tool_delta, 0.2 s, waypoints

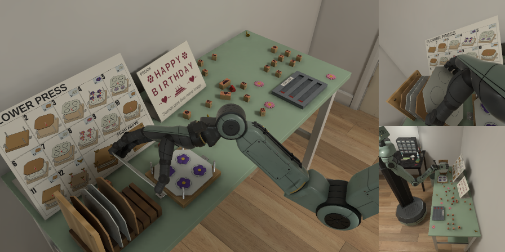R -140 663 541, -59 56 -58, -73 -6 68, 115, tips 20 -25 140, 27 138 142, 5 138 143, -16 135 140. Base. Camera 823, -1 69 72, 100 1 0

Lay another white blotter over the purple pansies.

R487499488500481499500t498502500i500491503m500495501r500499500 B500500500
